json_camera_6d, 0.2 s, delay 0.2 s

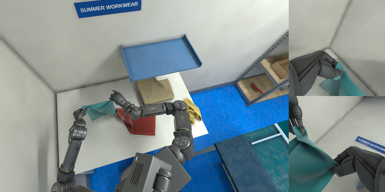R -221 12 1009, -67 -20 71, -40 -71 -58, 0, tips 14 31 105, 23 41 105, 4 42 106, -10 38 102, -23 75 92. L -372 81 945, 35 -49 80, 94 18 -30, 0, tips 13 -34 105, 19 -46 107, 4 -43 108, -10 -38 102, -23 -40 92. Base. Camera 1214, 6 -47 -88
{"right": {"position": [-0.221, 0.012, 1.009], "rotation": [-0.622, 0.676, -0.396, -0.400, -0.709, -0.581], "gripper": 0.000, "thumb": [0.014, 0.031, 0.105], "index": [0.023, 0.041, 0.105], "middle": [0.004, 0.042, 0.106], "ring": [-0.010, 0.038, 0.102], "little": [-0.023, 0.075, 0.092]}, "left": {"position": [-0.372, 0.081, 0.945], "rotation": [0.001, -0.853, -0.523, 0.937, 0.183, -0.297], "gripper": 0.000, "thumb": [0.013, -0.034, 0.105], "index": [0.019, -0.046, 0.107], "middle": [0.004, -0.043, 0.108], "ring": [-0.010, -0.038, 0.102], "little": [-0.023, -0.040, 0.092]}, "base": [0.000, 0.000, 0.000]}

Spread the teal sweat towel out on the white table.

{"right": {"position": [-0.220, 0.015, 1.010], "rotation": [-0.622, 0.676, -0.396, -0.400, -0.709, -0.581], "gripper": 0.000, "thumb": [0.015, 0.052, 0.096], "index": [0.016, 0.030, 0.100], "middle": [0.004, 0.036, 0.103], "ring": [-0.010, 0.038, 0.102], "little": [-0.023, 0.075, 0.092]}, "left": {"position": [-0.372, 0.083, 0.946], "rotation": [0.001, -0.852, -0.523, 0.937, 0.183, -0.296], "gripper": 0.000, "thumb": [0.015, -0.052, 0.098], "index": [0.017, -0.032, 0.101], "middle": [0.004, -0.034, 0.103], "ring": [-0.010, -0.039, 0.102], "little": [-0.023, -0.041, 0.092]}, "base": [0.000, 0.000, 0.000]}
